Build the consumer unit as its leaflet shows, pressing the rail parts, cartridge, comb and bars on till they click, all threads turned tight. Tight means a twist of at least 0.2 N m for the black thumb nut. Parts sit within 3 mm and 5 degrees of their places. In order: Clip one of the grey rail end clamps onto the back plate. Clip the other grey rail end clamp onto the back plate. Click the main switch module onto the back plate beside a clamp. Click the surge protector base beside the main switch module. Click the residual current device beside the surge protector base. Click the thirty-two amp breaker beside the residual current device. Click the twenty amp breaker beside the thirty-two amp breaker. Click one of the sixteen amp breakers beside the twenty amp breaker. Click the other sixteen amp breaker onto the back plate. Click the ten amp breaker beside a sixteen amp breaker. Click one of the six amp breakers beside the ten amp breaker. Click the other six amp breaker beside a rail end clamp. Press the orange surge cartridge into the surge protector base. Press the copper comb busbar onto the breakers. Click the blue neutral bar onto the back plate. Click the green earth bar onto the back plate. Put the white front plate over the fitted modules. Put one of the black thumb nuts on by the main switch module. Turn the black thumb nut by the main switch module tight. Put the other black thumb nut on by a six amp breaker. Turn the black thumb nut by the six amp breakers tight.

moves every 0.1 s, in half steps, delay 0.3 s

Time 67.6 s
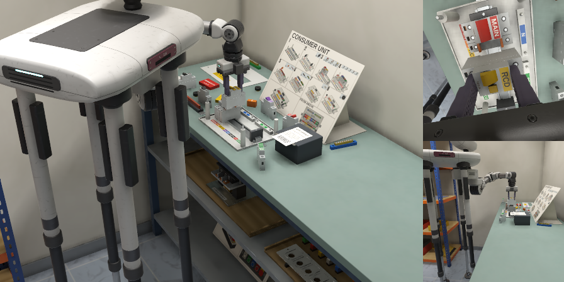C530 R516735750500600500585500553044e429677774

R502512498
R502528498
R502536500
R500538500
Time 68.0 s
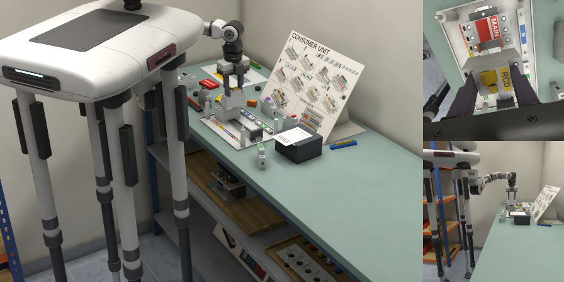C530 R516735750500600500585500553044e429677774

R498538500
R498536502
R498534504
R498532504
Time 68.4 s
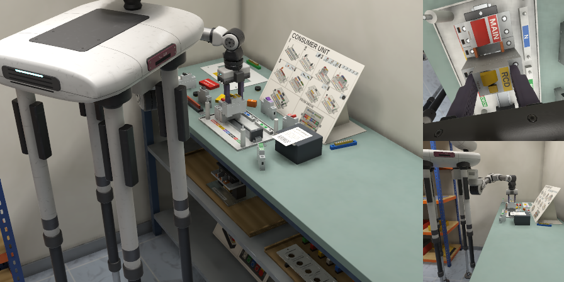C530 R516743750500600500585500553044e430679775

R500530500
R500526500e502520506
R500524500e504516504
R500528502
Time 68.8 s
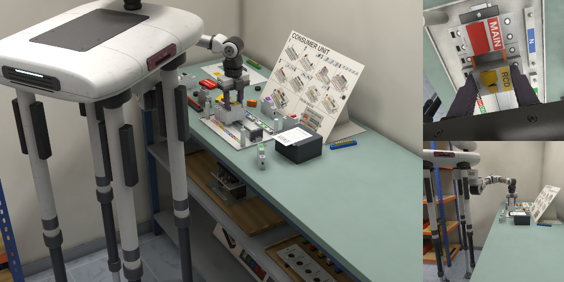C530 R516751750500600499585500553044e430683776

R500526502
hold
R500512502
R500498502
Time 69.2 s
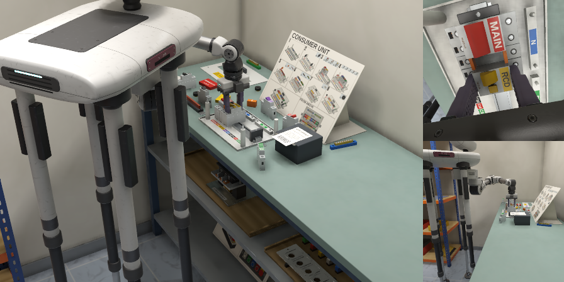C530 R516752750501600500585499553044e430685777

R500494502
hold
hold
R500498502500500502513
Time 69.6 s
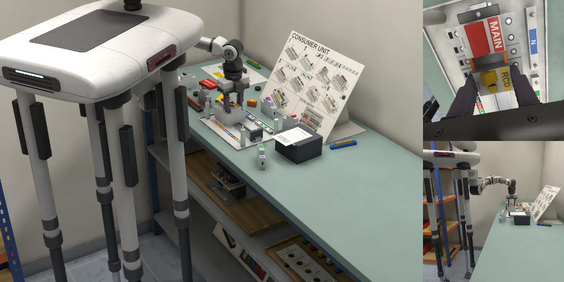C530 R516752750501600500585500553044e430684777

hold
R500500502
hold
hold
hold
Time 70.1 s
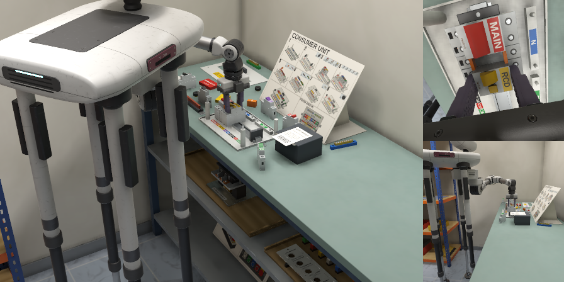C530 R516752750500600500585500553051e430684777

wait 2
R500476500500500500504
R502454500500504500500
R516450507500522498500
R531460516500544500500
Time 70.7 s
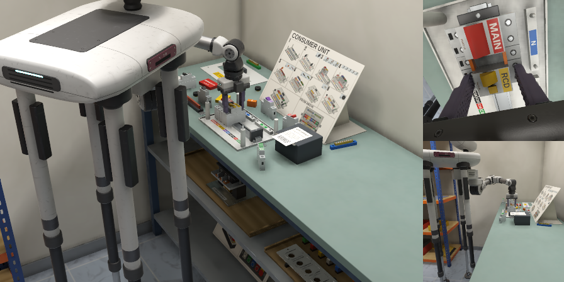C530 R516752750500600500585501553057e430684777

R547472523500562500500
R552482526500574500500
R552486528500580500500
R552488528500580500500e551524513
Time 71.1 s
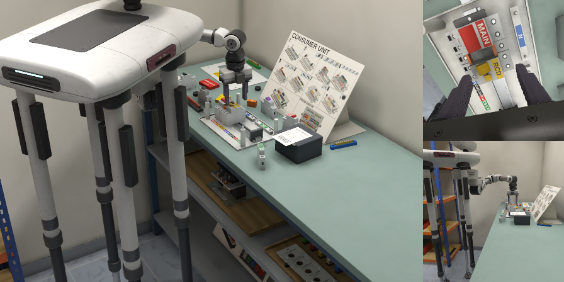C530 R519743752500600500592500538061e432681777

R552490528502580498500e549526511
R552492526502580498500
R552494528500580498500
R554496528500580500500
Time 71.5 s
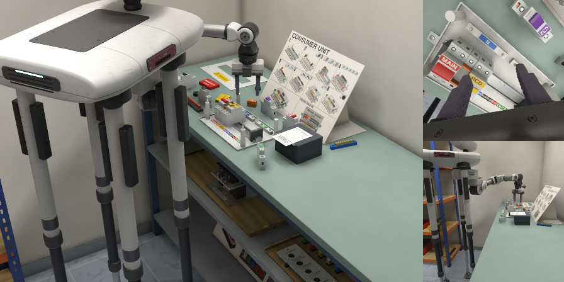C530 R530740758499600499599501483061e443685779

R552500528500572500500
R547506523502558498500
R529520514502536498500
R512532505500516500500
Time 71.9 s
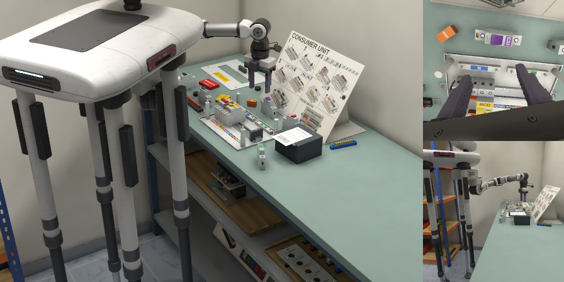C530 R541738764500600499573500432061e454689781

R502530502500506500500
R500518502
R500508500
hold
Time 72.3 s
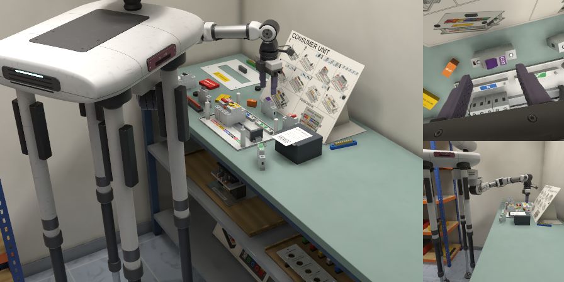C530 R548742767500600500550500413061e460692781

hold
hold
R500520500500498500500
R500538500500496500500
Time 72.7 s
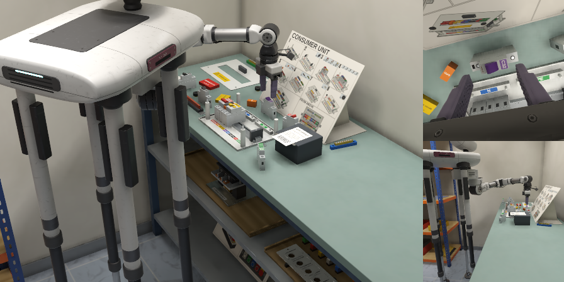C530 R548745767500600500549500413061e460694781

R500546500
R500540500500498500474
R500526500
R500512500
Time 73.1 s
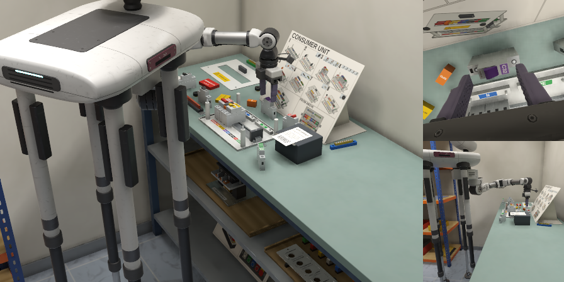C530 R548750767500600500551500414061e460695781

R500504500
R500502500
hold
hold
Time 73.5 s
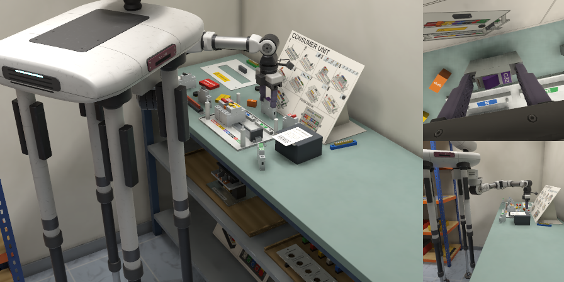C530 R548755767500600500551500414053e460698782

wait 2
R500480500
R498460498500498500500
R490446493500486500500
R481444485500470500500
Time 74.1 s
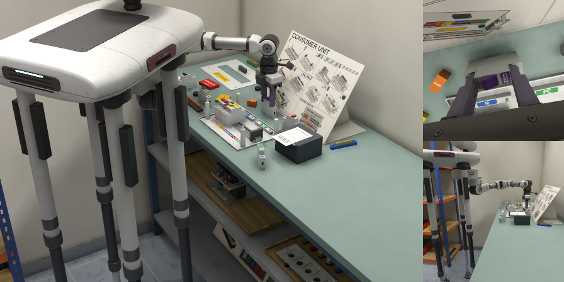C530 R548755767500600500551500414044e460698782

R472450476500452500500e474476498
R464458470500438500500
R460464467500432500500
R460466467500430500500
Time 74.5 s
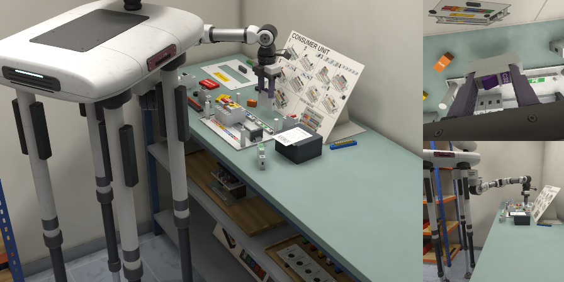C530 R545744765500600500563500423044e458693781

R460468467498430500500
R460470467498430502500
R462470467498432502500
R460470467500432500500
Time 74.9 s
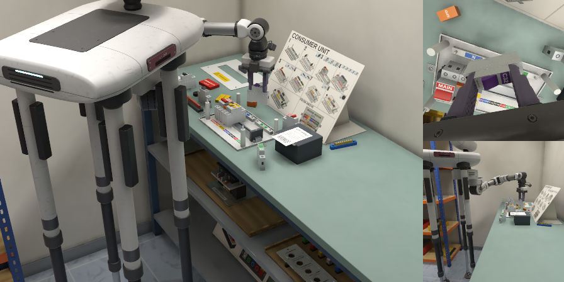C530 R537736758501600501593500463044e451686780

R458470467500430500500e463462484
R456470465498432500500
R458478465498440502500
R462488469500450502500
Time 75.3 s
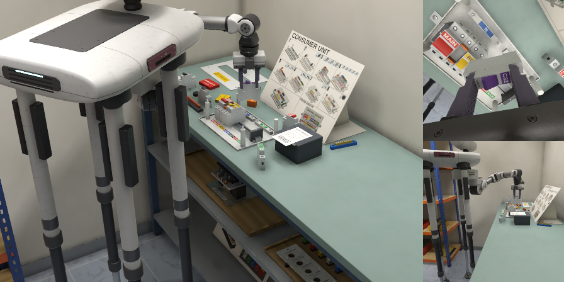C530 R529730751501600500599499512044e444678777

R475510480500470500500
R490528493500488500500
R500528500
R502518500
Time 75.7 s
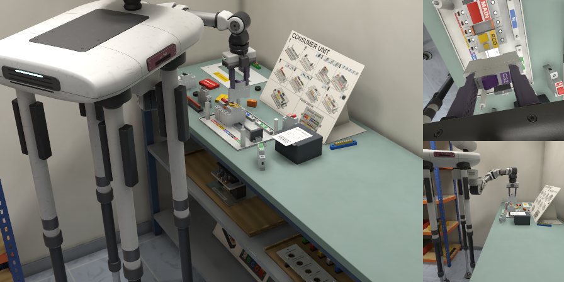C530 R520726744500600501586500551044e436670773

hold
R500502500
hold
R500500500
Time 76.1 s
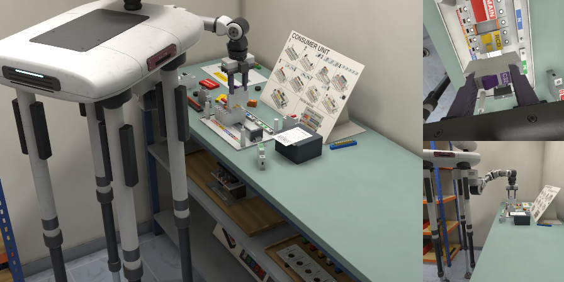C530 R520731744500600500585500553044e435671773

R500502500
R500514498
R500528496e503516508
R500536498
R500540500
R498546502
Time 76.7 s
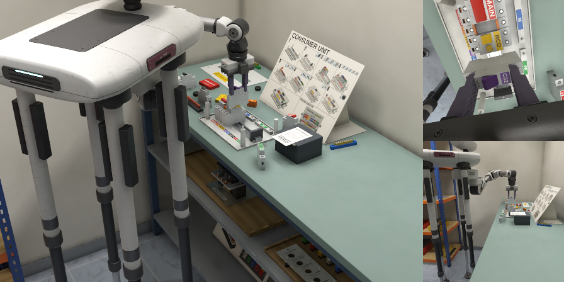C530 R520732744500600500585500553044e435671774

R498552502
R498554504
R500552502
R500540500
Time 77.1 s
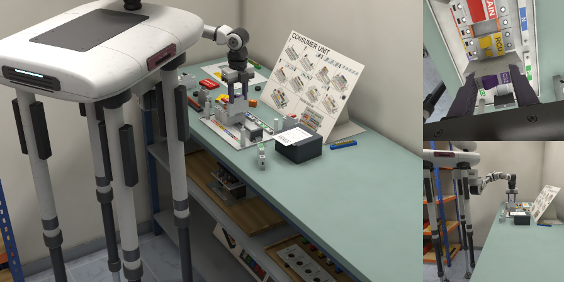C530 R520741743500600500585500553044e436675775

R498528500
R498522502
R498524504
R498528504
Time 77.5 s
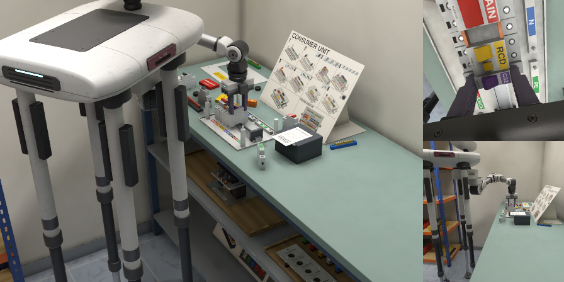C530 R520752744500600500585500552044e437679777

hold
R498512504
R498498504
R498496502e496504500
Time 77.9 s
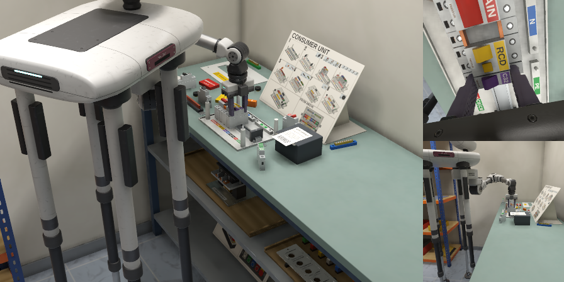C530 R520752744500600500585500552044e438680777

R498494502
hold
hold
R498498504500500500513
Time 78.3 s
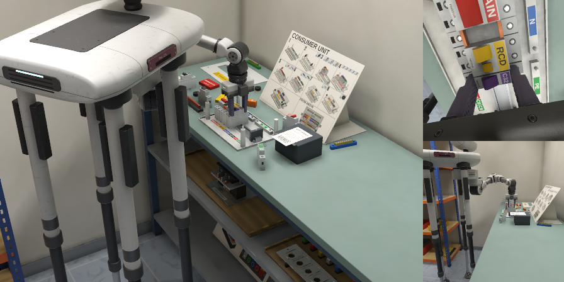C530 R520752744500600500585500552044e437680777

hold
R498500504
hold
hold
hold
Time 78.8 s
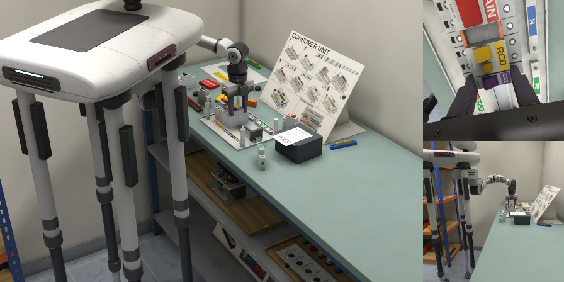C530 R520752744500600500585500552051e437680777

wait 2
R500478498500500500504
R498458502500502500500
R484454523500514500500
R469462548500530500500
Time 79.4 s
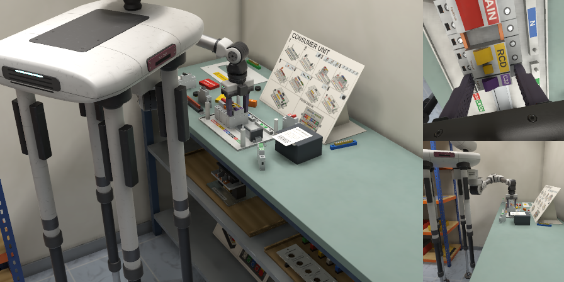C530 R519752744500600500585500552057e437680777

R453474569500546502500
R444484583502558502500
R442492588502564502500
R442494588502566502500
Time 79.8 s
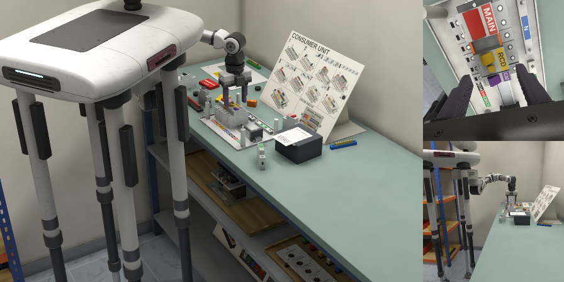C530 R516744749500600500590500543061e430679775

R442496584502568502500
R444496583502568502500
R447496581502570502500
R447496581502570502500
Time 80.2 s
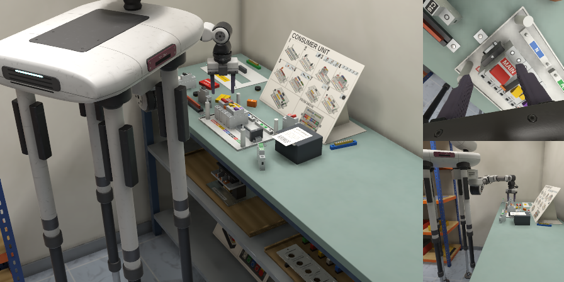C530 R504741767499600501600501500061e415685771

R447496579502570502500
R447496577502572502500
R449496577502572502500
R449496577502572504500
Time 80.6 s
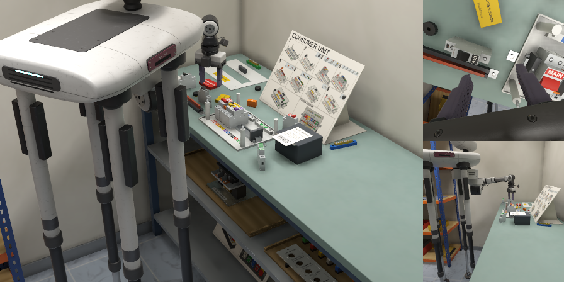C530 R493740784499600502588502452061e405691768

R449496577502572504500
R449496577502570504500e489486489
R449496577502570504500e493480491
R449494577504572504500
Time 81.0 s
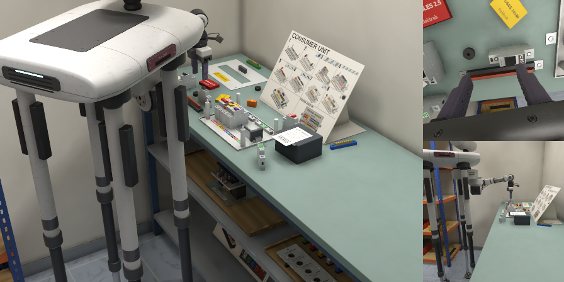C530 R481740800499600503552503415061e400695765

R449496579502572504500
R447496579502570504500
R447496581502570506500
R447496581502570506500
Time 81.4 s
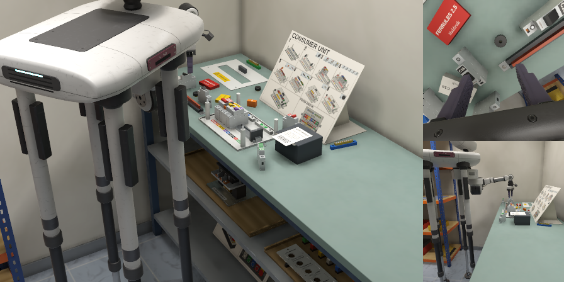C530 R471739817498600505503505400061e399693763

R446496583502568506500
R444496585502566506500
R442496588502566506500
R442498588502564506500
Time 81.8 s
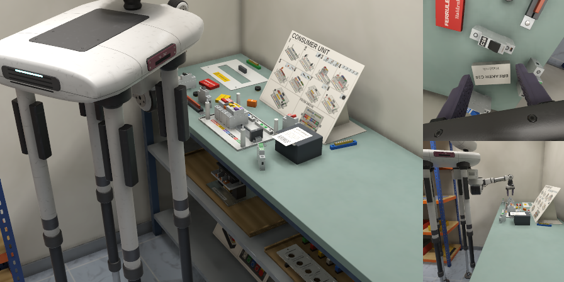C530 R459738834497600506453504412061e401694765

R447504581502556504500
R455510567502544504500
R473524542502528504500
R491534519
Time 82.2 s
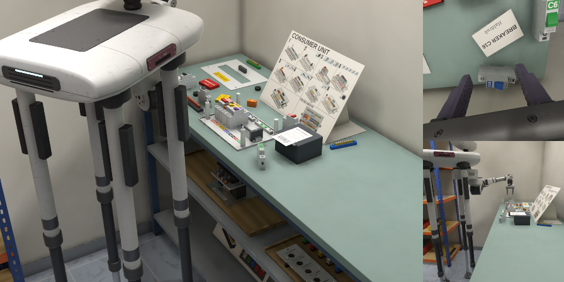C530 R447738852497600507418501443061e407693769

R500530506502504500500
R502516502
R500508500
hold
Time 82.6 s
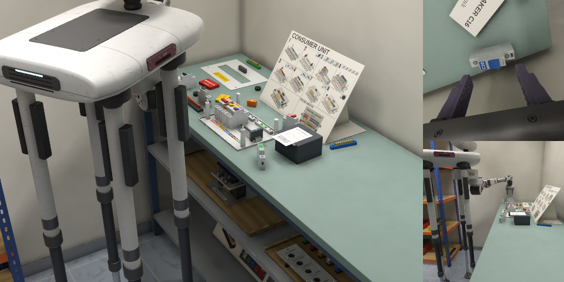C530 R440743861497600507407500462061e413695773

hold
hold
R502518496
R504538496
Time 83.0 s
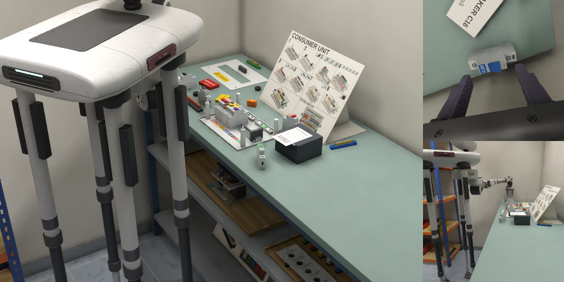C530 R440745862497600508407500463061e413697773

R504548498
R502542500500500500474
R500528498
R500512500
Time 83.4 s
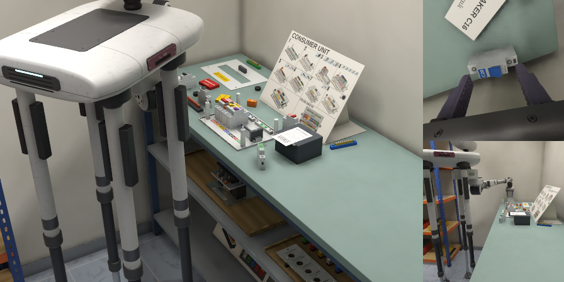C530 R441749861497600508407500463061e412699772

hold
hold
hold
hold
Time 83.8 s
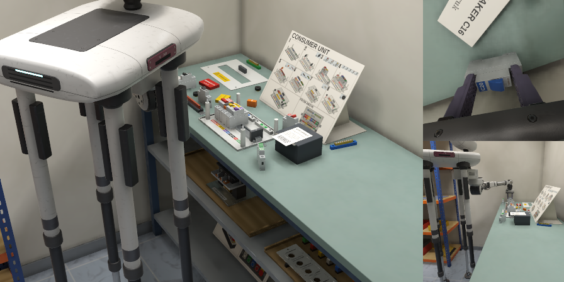C530 R441755861497600508407500463045e411702772

R500478500
R502454496
R511434483
R522428463500498500500
R540430437
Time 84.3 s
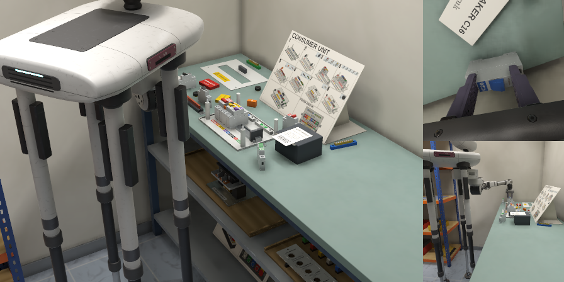C530 R441752861497600508407500463044e411701772

R554440411498496500500
R563450400e464480474
R565458396498496500500
R565462394498496500500
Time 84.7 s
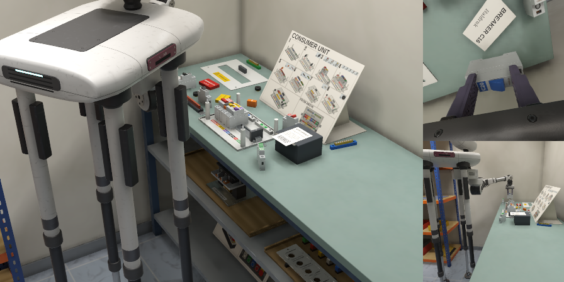C530 R447738851497600509408500462044e407694769

R565462392498496500500e484452475
R567464392498496500500e491446477
R567468392498494500500e497456484
R569470392
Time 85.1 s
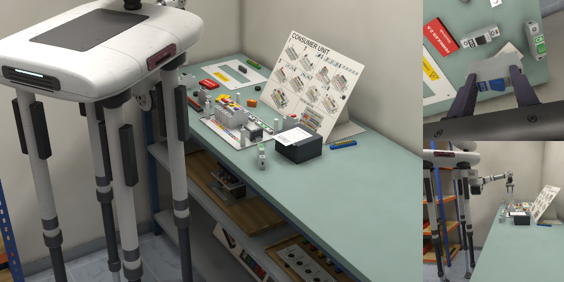C530 R461729830496600509409500459044e400689764

R571474392498496498500
R573478393498496498500
R573482393498494500500
R573488393498494500500e537480516
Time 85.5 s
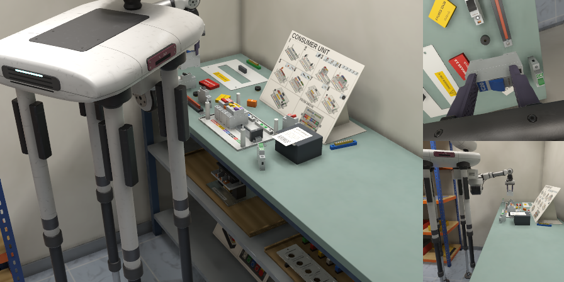C530 R475722807496600509410500456044e399679760

R575492393e545486523
R577494395498496498500
R577496393498496500500
R577500393498496500500e574474527
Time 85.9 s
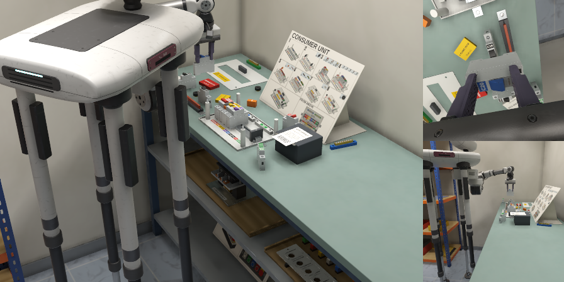C530 R490718785495600508412500453044e404674761

R577502393498496500500e586488534
R577506395498496498500e600508541
R575514399500496498500e604502533
R564528414e595504524
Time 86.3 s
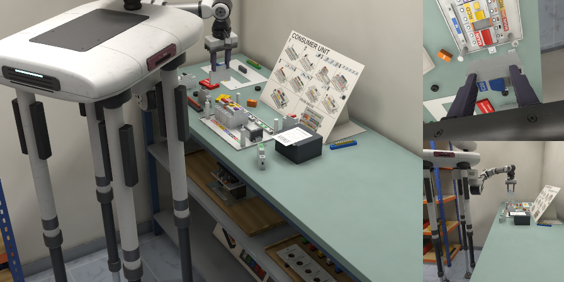C530 R506718762495600508413499450044e417668766

R549540433498498500500e581526525
R526546464498498500500e551538523
R509542489
R502530498
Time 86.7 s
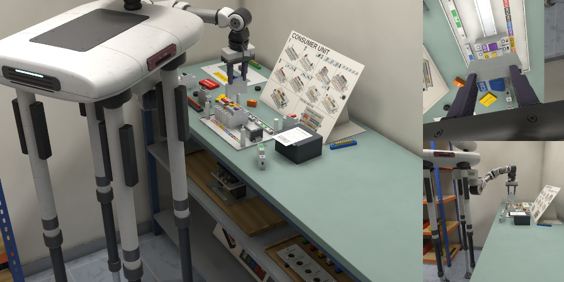C530 R520722743495600508415500448044e438668773

R500518500
R500508500
hold
hold
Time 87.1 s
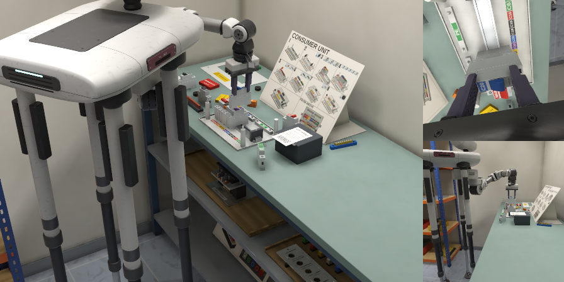C530 R522730740495600507415500447044e445674776

hold
R502514500
R504528498
R502538498
R500540500
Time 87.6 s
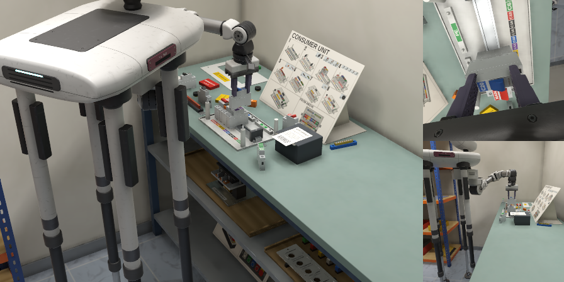C530 R522731740495600507415500447044e445675776

R498546500
R498552502
R500554504
R500552502
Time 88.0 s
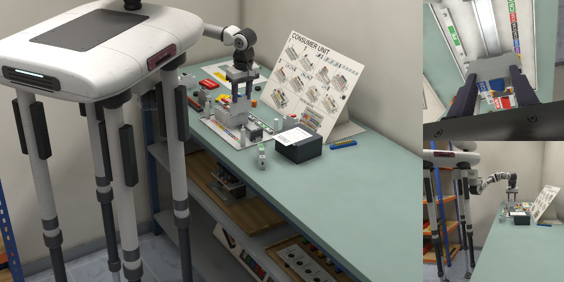C530 R523738739495600507415500447044e446677777

R498540500
R498528502
R500522502
R500526502
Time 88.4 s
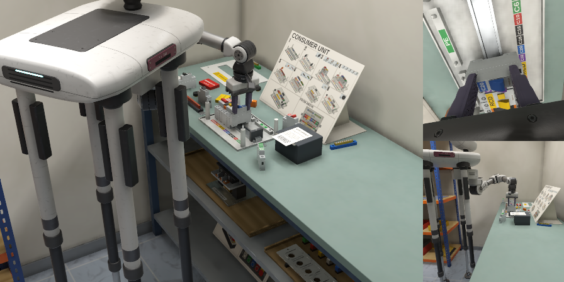C530 R522749740495600507415499447044e447682779

R500528504
hold
R500512504
R500498502
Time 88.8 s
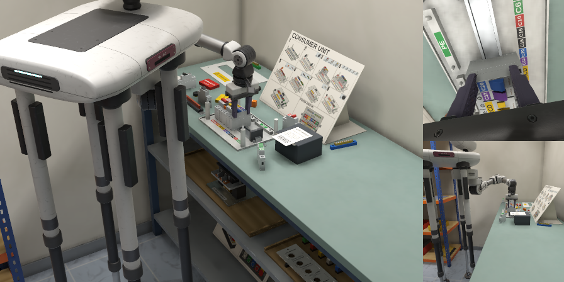C530 R522752739496600508415500448044e448683779

R500496502
R500494502
hold
hold
